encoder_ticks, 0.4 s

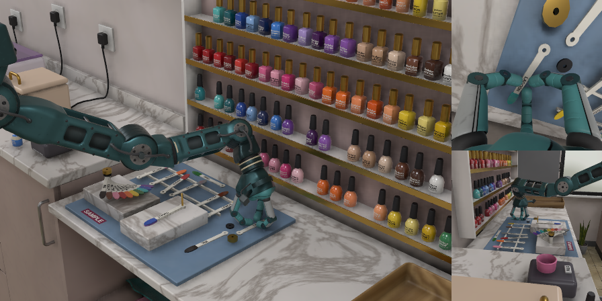R joints 29 55 39 -39 -83 -105, 552 -345 811, 0 0 -100, 24 97 0, 13, tips 0 -17 137, 11 6 137, -13 8 136. Torso joints 591. Base. Camera -672 -1148 1709, 73 53 -43, 59 -81 -1
2382,2670,2497,1606,1099,856,13,0,-17,137,11,6,137,-13,8,136,591,0,0,2048

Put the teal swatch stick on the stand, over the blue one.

2382,2671,2495,1606,1101,857,10,0,-15,136,10,5,136,-12,7,135,594,0,0,2048
